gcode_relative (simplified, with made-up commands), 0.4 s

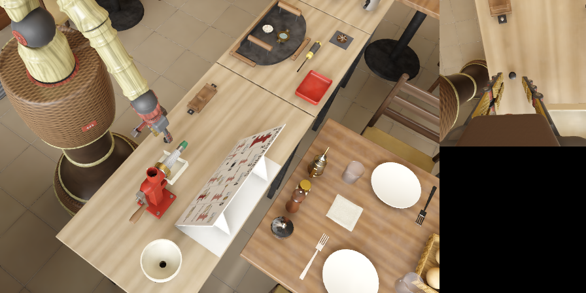R 417 196 61, -4 20 -98, 98 18 0, 46. Base. Camera 1095 -172 1328, -35 35 -87, 63 77 5

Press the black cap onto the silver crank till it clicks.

G91 G1 X-0.6 Y6.2 Z-28.0
